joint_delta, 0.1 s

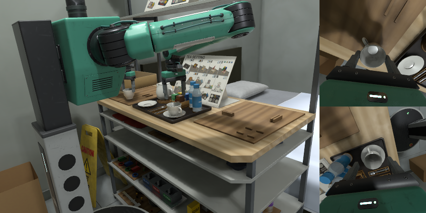R joints 100 36 -111 127 87 -73 13, 426 -113 128, 0 1 -100, -97 22 0, 88. L joints 56 73 -68 124 -104 86 67, 443 362 83, 0 0 -100, 31 -95 0, 75. Torso joints 694. Base. Camera -306 -942 427, 58 76 -30, 78 -63 -8

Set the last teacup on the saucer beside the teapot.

R540554506540535482557500 L527489481507506508428490 T499 B500500500
